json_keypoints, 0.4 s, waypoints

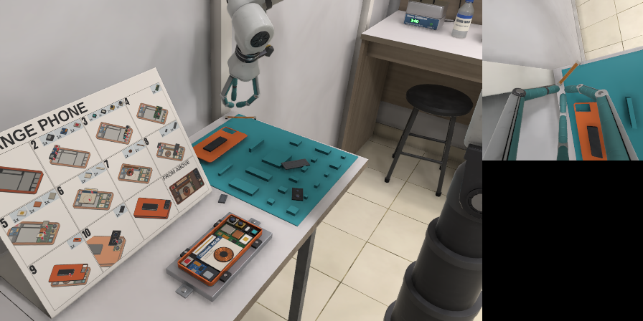R 649 -244 75, 36 -32 -88, -60 64 -48, 11, tips 0 -14 200, 10 6 200, -8 6 200. Base. Camera 50 680 626, 43 -70 -56, -84 -54 3
{"arm": {"points": [605.5, -206.2, 179.8, 658.5, -253.8, 82.0, 640.0, -234.2, 67.3], "thumb": [0.0, -14.3, 199.5], "index": [9.7, 5.6, 199.8], "middle": [-7.8, 5.7, 199.6]}, "base": [0.0, 0.0, 0.000]}

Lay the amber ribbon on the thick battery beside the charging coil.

{"arm": {"points": [645.4, -287.8, 164.9, 661.7, -301.2, 45.4, 641.4, -271.6, 44.7], "thumb": [0.0, -14.0, 199.7], "index": [12.4, 7.2, 199.8], "middle": [-12.1, 6.9, 200.1]}}
